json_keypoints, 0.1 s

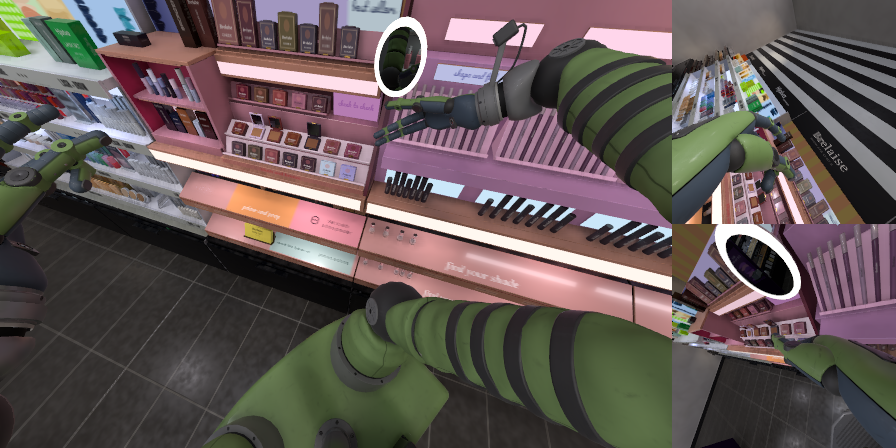R 268 -376 279, 40 85 -33, 68 -52 -52, 0, tips 68 108 100, 23 118 142, 6 119 144. L 350 13 380, 37 -92 16, -91 -39 -13, 9, tips 17 -43 146, 23 -110 144, 5 -23 96. Camera 27 -48 514, 48 -39 -79, -64 -77 0
{"right": {"points": [220.0, -477.9, 319.1, 261.7, -370.4, 284.4, 275.2, -380.9, 274.0], "thumb": [68.0, 108.1, 100.3], "index": [23.2, 117.9, 141.9], "middle": [6.2, 119.2, 143.8]}, "left": {"points": [305.8, 123.2, 360.8, 336.9, 7.8, 378.5, 362.9, 18.9, 382.3], "thumb": [17.1, -42.9, 145.8], "index": [23.2, -110.2, 143.8], "middle": [5.0, -22.8, 96.2]}}

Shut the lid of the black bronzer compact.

{"right": {"points": [260.5, -465.9, 327.3, 269.9, -357.6, 275.5, 283.5, -366.4, 263.4], "thumb": [67.3, 107.9, 100.7], "index": [23.2, 118.2, 141.8], "middle": [6.2, 119.4, 143.8]}, "left": {"points": [305.9, 123.1, 360.8, 337.5, 7.8, 378.6, 362.7, 18.6, 382.2], "thumb": [16.0, -43.5, 146.2], "middle": [5.0, -22.3, 95.7]}}
